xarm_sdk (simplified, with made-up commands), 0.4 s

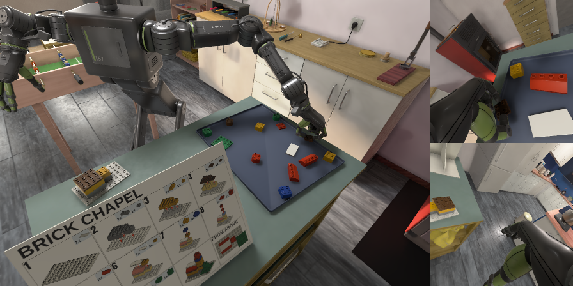R 378 -129 227, 0 0 -100, 100 0 0, 96, tips 15 -12 123, 21 106 124, 4 106 125, -13 107 122, -28 104 102. L 122 804 23, 1 1 -100, -5 -100 -1, 15, tips 17 -26 107, 17 -68 108, 6 -43 66, -9 -41 58, -21 -40 53. Base. Camera 859 588 626, -71 -16 -69, -22 98 1
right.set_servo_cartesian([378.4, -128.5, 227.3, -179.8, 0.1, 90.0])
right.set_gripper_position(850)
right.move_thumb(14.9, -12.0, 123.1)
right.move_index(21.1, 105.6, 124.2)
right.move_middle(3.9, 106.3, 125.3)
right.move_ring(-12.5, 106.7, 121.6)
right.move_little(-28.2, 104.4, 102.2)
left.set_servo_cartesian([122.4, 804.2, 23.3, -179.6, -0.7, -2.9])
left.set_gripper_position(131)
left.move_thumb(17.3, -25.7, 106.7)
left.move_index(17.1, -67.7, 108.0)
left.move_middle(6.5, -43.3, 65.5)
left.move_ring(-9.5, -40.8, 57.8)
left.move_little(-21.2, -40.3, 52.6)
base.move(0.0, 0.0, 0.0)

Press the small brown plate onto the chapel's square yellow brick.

right.set_servo_cartesian([377.9, -129.8, 227.0, -179.8, 0.0, 90.0])
left.set_servo_cartesian([156.4, 736.0, 65.3, -180.0, -0.8, -5.2])
left.set_gripper_position(0)
left.move_thumb(17.2, -32.9, 104.1)
left.move_index(19.1, -58.7, 104.9)
left.move_middle(6.5, -44.3, 63.5)
left.move_ring(-10.5, -41.8, 56.8)
left.move_little(-21.1, -40.9, 51.2)
